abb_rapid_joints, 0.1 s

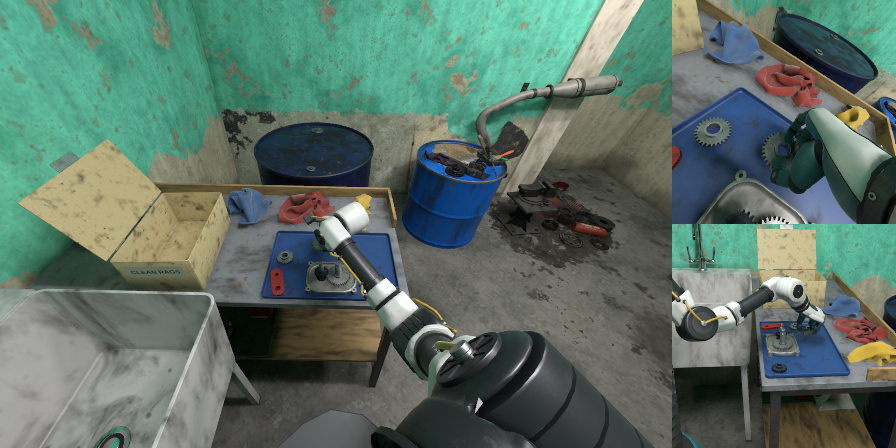R joints 19 26 87 19 -66 34, 555 -404 851, 12 23 -97, 87 -49 0, 13, tips 18 27 107, 18 65 108, 7 44 64, -10 41 57, -22 41 51. Torso joints 364. Base. Head -39 41. Camera 72 -58 1472, 57 -48 -67, -63 -78 2
MoveAbsJ [18.8,25.9,87.4,19.1,-65.9,33.5], vmax, fine, tool0;
g_MoveTo 12.7;
Set_thumb [17.9,26.7,107.1];
Set_index [17.7,64.7,108.4];
Set_middle [6.5,44.1,63.8];
Set_ring [-10.1,40.8,56.9];
Set_little [-21.5,40.9,51.5];
Set_torso [364.2];
Set_base [0.0,0.0,0.0];
Set_head [-39.1,40.7];

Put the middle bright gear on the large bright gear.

MoveAbsJ [11.6,32.0,102.8,22.0,-73.2,41.5], vmax, fine, tool0;
g_MoveTo 0.0;
Set_thumb [17.9,36.7,102.1];
Set_index [19.7,52.7,102.4];
Set_middle [6.5,44.4,62.8];
Set_ring [-10.1,42.8,55.9];
Set_little [-21.2,41.0,51.1];
